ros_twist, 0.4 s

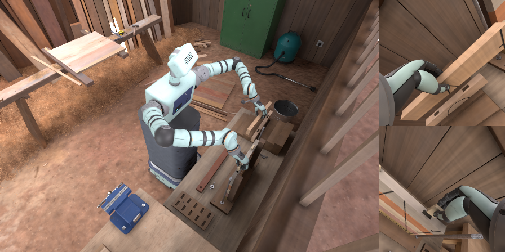R 611 -165 339, 0 0 -100, 100 -1 0, 6, tips 12 30 104, 18 48 105, 4 49 105. L 524 305 246, 12 0 -99, -99 0 -12, 17, tips 12 -33 104, 18 -62 105, 3 -63 105. Base. Camera 710 -736 1286, -38 51 -77, 80 60 0

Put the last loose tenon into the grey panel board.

right_twist: {linear: {x: -0.005, y: 0.002, z: -0.022}, angular: {x: 0.03, y: -0.05, z: -0.12}}
right_gripper: {position: 0.000}
right_thumb: {thumb_x: 0.000, thumb_y: 0.000, thumb_z: 0.000}
right_index: {index_x: 0.000, index_y: 0.000, index_z: 0.000}
right_middle: {middle_x: 0.000, middle_y: 0.000, middle_z: 0.000}
left_twist: {linear: {x: 0.000, y: 0.000, z: 0.000}, angular: {x: 0.00, y: 0.00, z: 0.00}}
left_gripper: {position: 0.002}
left_thumb: {thumb_x: 0.000, thumb_y: 0.000, thumb_z: 0.000}
left_index: {index_x: 0.000, index_y: 0.000, index_z: 0.000}
left_middle: {middle_x: 0.000, middle_y: 0.000, middle_z: 0.000}
cmd_vel: {linear: {x: 0.000, y: 0.000}, angular: {z: 0.000}}
